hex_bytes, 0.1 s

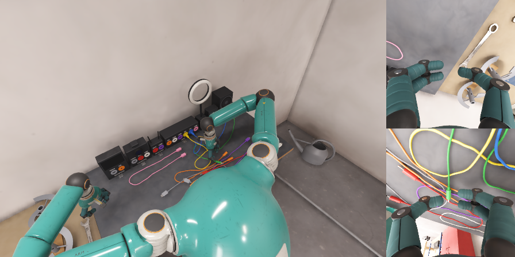R 65 931 685, 15 99 -7, 34 1 94, 24, tips 0 -21 129, 12 20 131, -12 20 130. L -463 848 366, -11 99 6, -52 -1 -85, 24, tips 0 21 130, 12 -20 131, -12 -20 131. Base. Camera 994, -4 72 69, 100 6 0

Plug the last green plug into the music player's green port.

7BE7E882A8067FA851D01800800800800800800800800800800800800800800800CE0800800800800800800800800800800800800
